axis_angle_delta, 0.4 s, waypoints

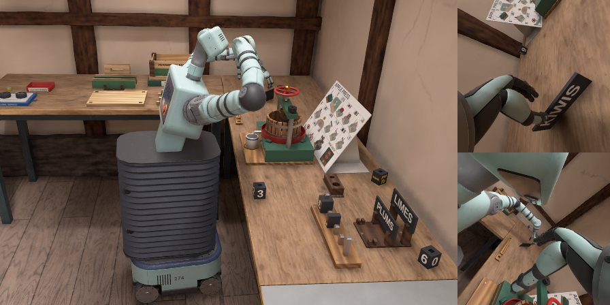R 292 -60 1146, 8 31 -95, 22 92 32, 81, tips 12 -10 103, 17 88 105, 3 90 106. L 580 478 878, 22 16 -96, -61 80 0, 34, tips 13 -16 105, 18 -62 105, 4 -63 106. Base. Camera -126 -1790 1689, 19 86 -47, 98 -20 3

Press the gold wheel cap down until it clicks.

right position: 0.0 0.0 0.0; rotation: -0.95 0.20 0.24 0.2; thumb: 0.0 0.0 0.0; index: 0.0 0.1 0.0; middle: 0.0 0.0 0.0
left position: 0.0 0.0 -0.4; rotation: -0.57 -0.03 0.82 0.7; gripper: 3.4; thumb: 0.0 0.0 0.0; index: 0.0 0.0 0.0; middle: 0.0 0.0 0.0
base: 0.0 0.0 0.1
